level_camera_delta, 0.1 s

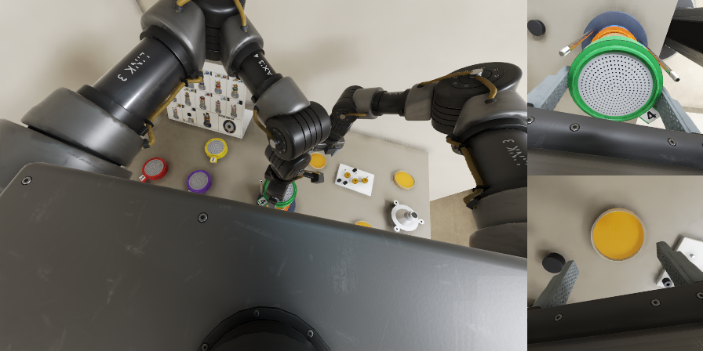R 249 673 391, 0 100 0, 100 0 10, 102. L 49 526 179, 0 100 -1, -41 0 -91, 105. Base. Camera 751, 0 92 40, 100 0 0

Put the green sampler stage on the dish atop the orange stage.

R500500500 L499550500501501500490 B500500500
